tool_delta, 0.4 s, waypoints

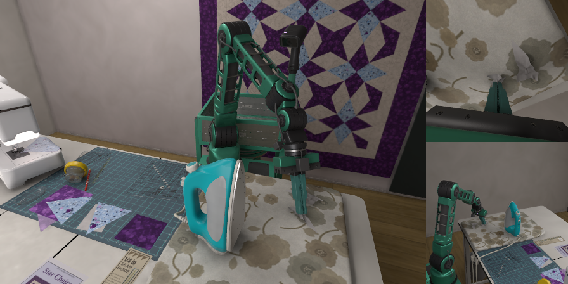R 263 536 610, 10 90 -43, 97 0 24, 2. Camera 575, 0 45 89, 100 1 0

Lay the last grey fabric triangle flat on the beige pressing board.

R500500500500500500510
